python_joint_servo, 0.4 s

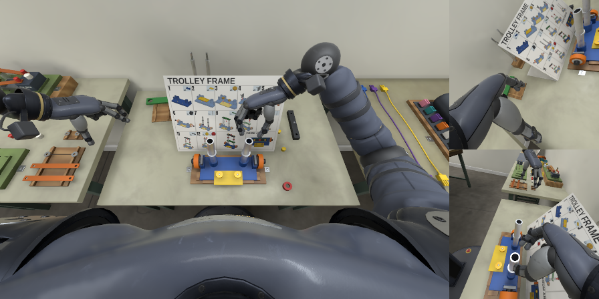R joints 44 37 -36 118 97 -90 -1, 365 -78 230, -42 12 -90, 26 97 1, 36, tips 15 21 125, 24 72 126, 7 72 126, -10 40 66, -21 39 59. L joints 11 120 -31 128 129 -25 -36, 380 349 223, -1 0 -100, -76 65 1, 96, tips 15 11 123, 23 -103 125, 6 -101 125, -10 -40 66, -22 -39 59. Torso joints 640. Base. Head 0 63. Camera 113 0 611, 45 0 -89, 0 -100 0
right.servo_j([0.768, 0.651, -0.625, 2.063, 1.686, -1.571, -0.011])
right.gripper.move(0.036)
right.move_thumb(0.015, 0.021, 0.125)
right.move_index(0.024, 0.072, 0.126)
right.move_middle(0.007, 0.072, 0.126)
right.move_ring(-0.010, 0.040, 0.066)
right.move_little(-0.021, 0.039, 0.059)
left.servo_j([0.184, 2.092, -0.535, 2.242, 2.243, -0.439, -0.623])
left.gripper.move(0.096)
left.move_thumb(0.015, 0.011, 0.123)
left.move_index(0.023, -0.103, 0.125)
left.move_middle(0.006, -0.101, 0.125)
left.move_ring(-0.010, -0.040, 0.066)
left.move_little(-0.022, -0.039, 0.059)
torso.move(0.640)
base.move(0.000, 0.000, 0.000)
head.move(-0.001, 1.100)

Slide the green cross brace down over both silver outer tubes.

right.servo_j([0.760, 0.696, -0.591, 2.084, 1.698, -1.569, -0.008])
right.move_thumb(0.015, 0.020, 0.125)
left.servo_j([0.207, 1.997, -0.558, 2.179, 2.248, -0.483, -0.700])
left.gripper.move(0.079)
left.move_thumb(0.015, -0.003, 0.124)
left.move_index(0.023, -0.093, 0.125)
left.move_middle(0.006, -0.093, 0.125)
left.move_ring(-0.010, -0.040, 0.065)
left.move_little(-0.021, -0.039, 0.059)
